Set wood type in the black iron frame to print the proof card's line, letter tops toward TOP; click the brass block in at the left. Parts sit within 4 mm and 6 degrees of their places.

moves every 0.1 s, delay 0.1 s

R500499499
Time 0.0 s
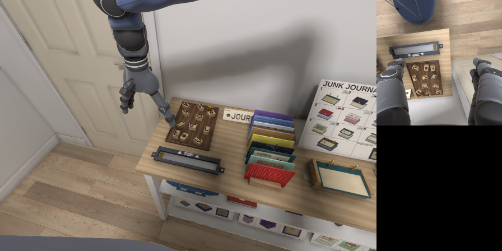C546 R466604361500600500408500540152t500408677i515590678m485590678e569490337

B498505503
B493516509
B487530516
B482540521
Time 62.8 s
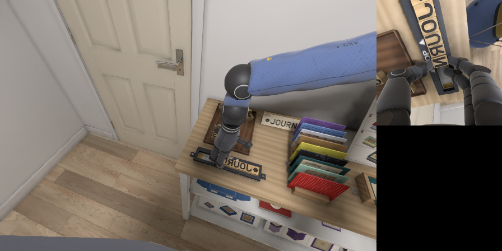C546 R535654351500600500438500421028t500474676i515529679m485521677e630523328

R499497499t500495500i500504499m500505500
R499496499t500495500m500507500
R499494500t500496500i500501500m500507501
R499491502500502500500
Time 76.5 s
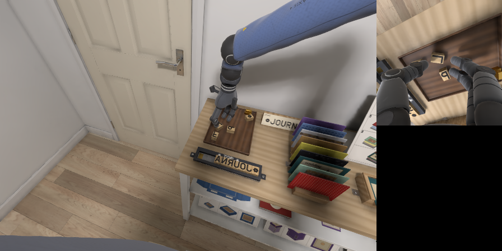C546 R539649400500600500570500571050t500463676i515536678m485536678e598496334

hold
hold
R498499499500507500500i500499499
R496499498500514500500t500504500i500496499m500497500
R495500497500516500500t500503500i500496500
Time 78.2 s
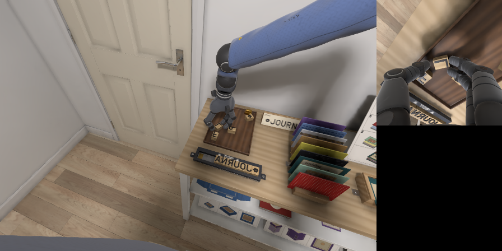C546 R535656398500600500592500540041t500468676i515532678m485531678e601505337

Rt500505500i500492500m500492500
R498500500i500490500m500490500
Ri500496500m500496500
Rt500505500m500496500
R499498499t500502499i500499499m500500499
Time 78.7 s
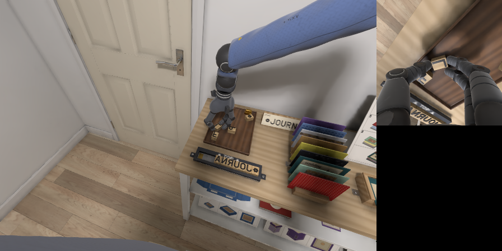C546 R535657398500600500592500540031t500471677i515525678m485524678e601505337

R499497499t500504499i500495499m500497499
R499493499i500493498
R499488499t500504499
R499482498500502500500i500494499
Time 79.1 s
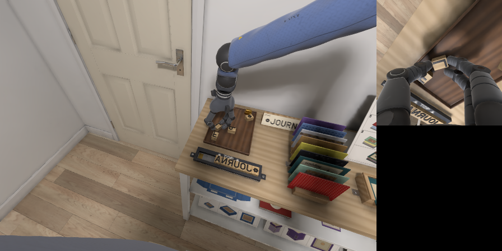C546 R535655398500600500592500540029t500473676i515526678m485522677e601504336

R498477497500505500500m500499500
R496479493500512500500
R495485488500520500500m500499500
R494494483499528500500
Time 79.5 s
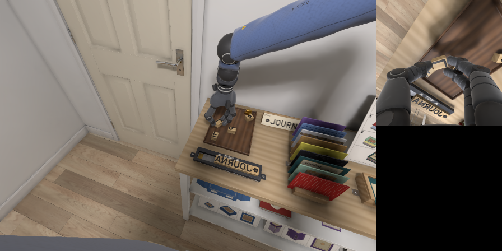C546 R535647396500600500595500531028t500473676i515526678m485521677e603500334

R493498480499533500500e512510499
R492499478499535500500
R492498478500536499500
R492499477500536499500
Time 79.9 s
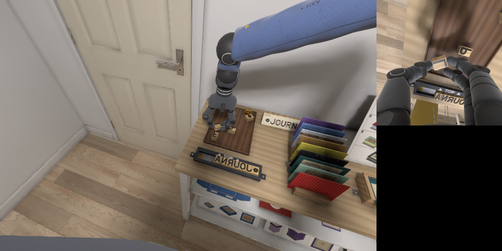C546 R533646388500600500599500485028t500473676i515526678m485521677e609503333

R492500477500537500500
R492500478499537500500
R492499477499536500500e508512500
R492499478500536500500e508510499
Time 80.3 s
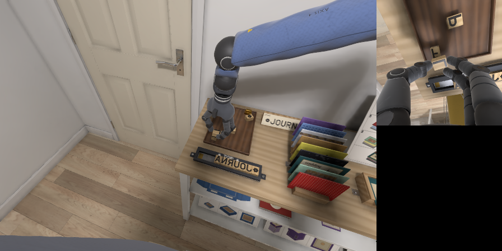C546 R530646378500600500576500435028t500473676i515526678m485521677e615509333

R492499478500536500500
R492499477499537500500
R493499477499537500500
R492499478499536500500e507511500
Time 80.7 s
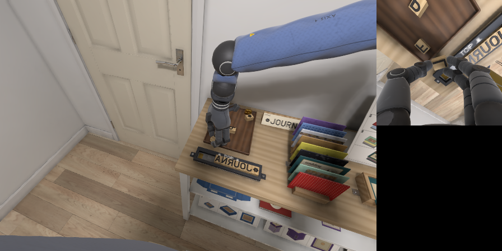C546 R527645369500600500532500405028t500473676i515526678m485521677e619513332

R492500478499536500500e504510501
R492500480499536499500
R493501482500535499500
R494503486500530500500
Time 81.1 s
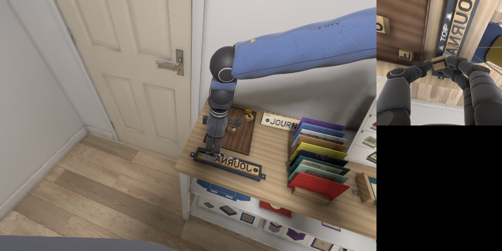C546 R525646360500600500477500403028t500473676i515526678m485521677e621518333

R496505490499523500500
R498505494499515500500
R498503497500508500500
hold
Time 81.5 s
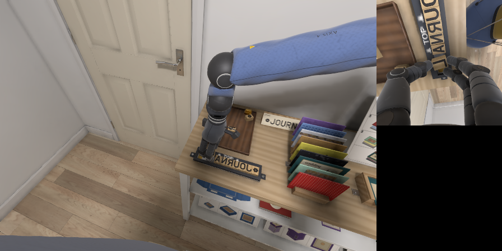C546 R524648355500600500445500417028t500473676i515526678m485521677e622522333

hold
hold
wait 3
R499500499500503500500
R499501499500506500500
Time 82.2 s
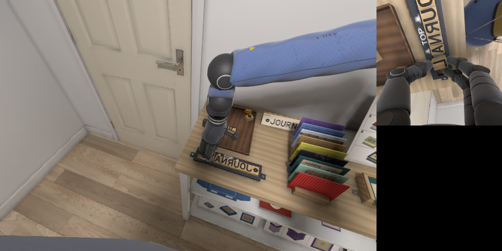C546 R524648355500600500442500418028t500473676i515526678m485521677e622523333

R499503500500506499500
R499505500500504499500
R499507499e500504501
R499507499
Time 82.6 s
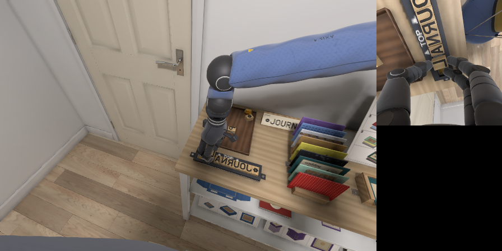C546 R524650355500600500436500423028t500473676i515526678m485521677e621525334

R499506500
R500505500
R501503499
R503501498
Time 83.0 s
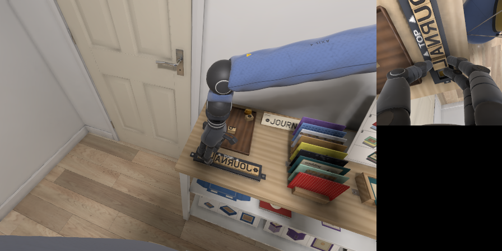C546 R524653355500600500436500423028t500473676i515526678m485521677e621526334

R502500498
hold
hold
R499500499t500503499
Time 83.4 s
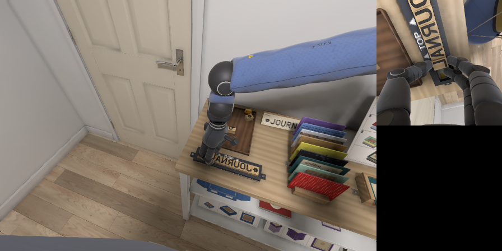C546 R525654355500600500436500423028t500473676i515526678m485521677e622527334

Rt500501500i500498500
Rt500499500i500501500m500501500
R499498500t500498500i500502500m500503500
R499497500t500496500i500503500m500504500
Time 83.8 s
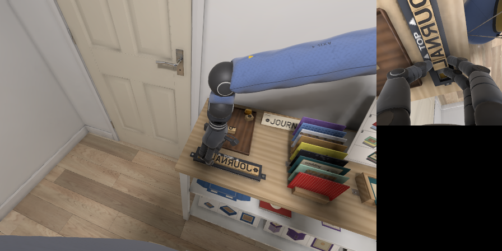C546 R525654354500600500436500423028t500473676i515527679m485521677e622527334

R499496499t500495500i500504500m500505500
R499494499t500497500m500506501
R500491501500501500500m500506501
R505487508500503500500m500505501
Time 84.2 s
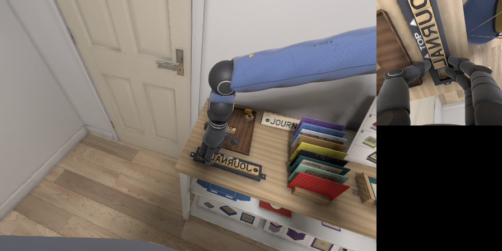C546 R525653354500600500436500423038t500468676i515530679m485526677e622526334

R512484516500505500500
R522487527500509500500i500500499m500502500e516492489
R531493537500513500500e517498489
R537497545500516500500t500499500e517503490
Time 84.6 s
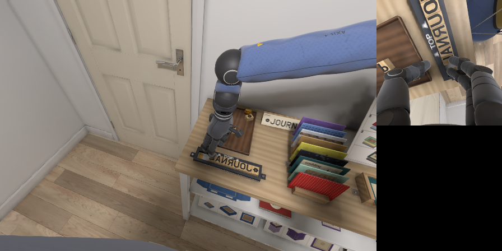C546 R531647361500600500430500428040t500468676i515531679m485530678e626522331

R540499548500517500500e514505492
R541500549500517499500e509498494
R541499549501517499500e500488497
R540498549501517499500e499493499
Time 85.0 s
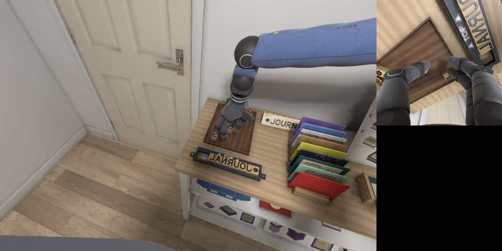C546 R547647382499600499415499448041t500467676i515531678m485531678e632522327

R539498547501516499500e500504501
R538499545501517499500e499509503
R535499542501517499500e497509504
R528500534501517499500e496510505
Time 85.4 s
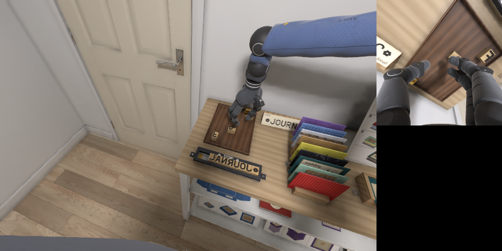C546 R564647404499600499404499471041t500467676i515531678m485531678e631522328

R522501527501516499500e496511505
R515502519501513499500e496511505
R509504512501511499500e497511504
R504504507501507499500e497507503
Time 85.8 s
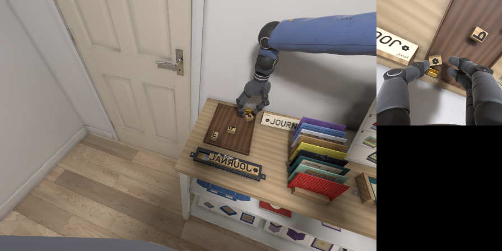C546 R574648416499600499400499493041t500467676i515531678m485531678e629525329

R501502503501503499500e498505502
hold
hold
hold
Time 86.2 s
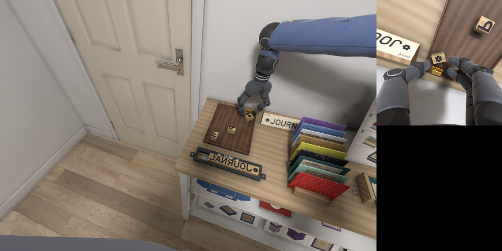C547 R576649418500600500400500500041t500467676i515531678m485531678e629527330

hold
hold
R498505500
R498510501
R499514501
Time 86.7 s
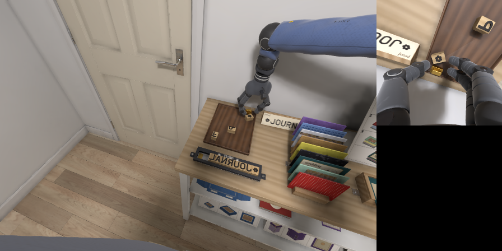C546 R576650419500600500400500500041t500467676i515531678m485531678e629527330

R499513500
R496508498
R494500498
R492498497
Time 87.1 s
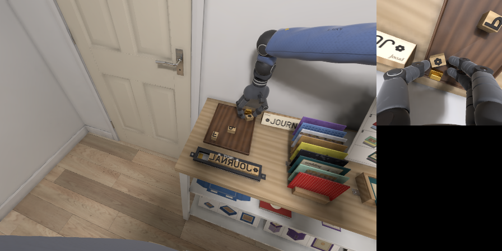C547 R575655419500600500400500500042t500467676i515531678m485531678e628531331

R492499497
R495501498
R497502499
hold
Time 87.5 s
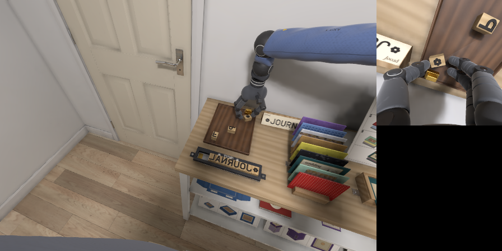C546 R573655418500600500400500500042t500467676i515531678m485531678e628531331

R499500500
hold
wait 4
R499499499t500508500i500492500m500496500
Rt500510500i500490500
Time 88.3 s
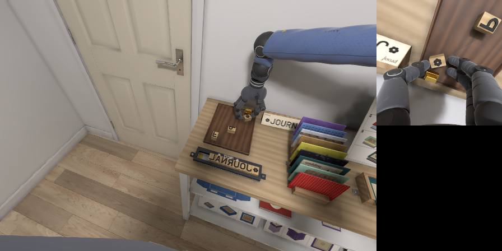C546 R573656418500600500400500500042t500467676i515531678m485531678e628532331

Rt500505500i500496500m500496500
Rt500499500i500501500m500496500
Rt500499500m500496501
R498497499m500496500
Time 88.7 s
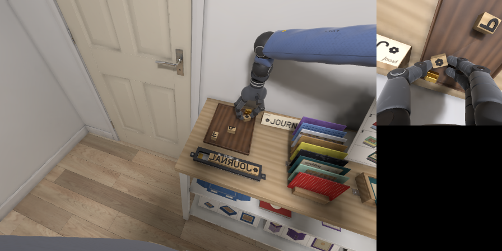C546 R573656418500600500400500500032t500472677i515527678m485527678e628532331

R498493499t500502500i500499500m500500499
R499489499t500506499i500496499m500498499
R498483498500499500500t500507498i500494499m500498499
R495478496500498500500
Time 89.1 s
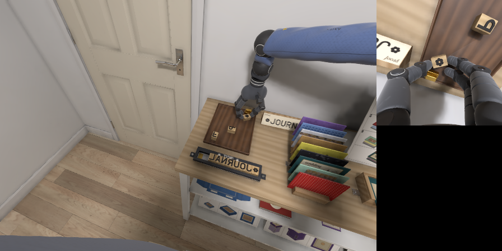C547 R573654418500600500400500500030t500473677i515527678m485524677e628531331

R487479488500495500500i500493499m500498500e500485497
R478484479500492500500
R468490469500488500500i500493498
R460496461500485500500m500499500
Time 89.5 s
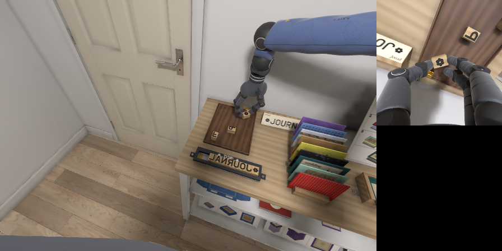C546 R568646413500600501400500493027t500475676i515527679m485521677e629524329

R456499458499484500500e497495501
R454499455499483500500e493493503
R454499455499482500500e491494504
R453499453499481500500e490497505
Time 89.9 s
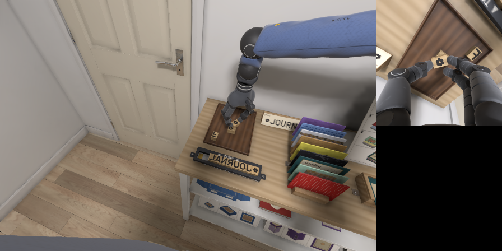C546 R551646395500600501405501470027t500475676i515527678m485521677e628521329

R455499455499482500500e488498507
R455499456499482501500e485497508
R458499460499482501500
R463500463499483500500
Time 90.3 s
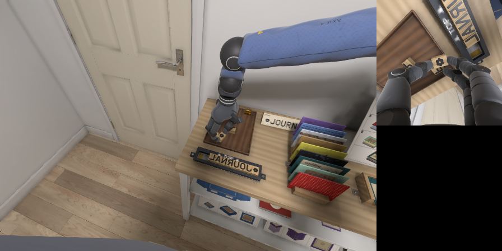C546 R532646375500600501417501445027t500475676i515527678m485521677e622518332

R469500469499483500500
R474501475499483500500
R481503483499486501500
R487505489500489501500e492502504
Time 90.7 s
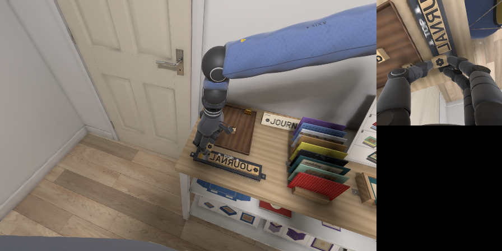C546 R521646362500600501431501427027t500475676i515527678m485521677e615517335

R493505493500493500500
R496502497500497500500
R498501499
hold
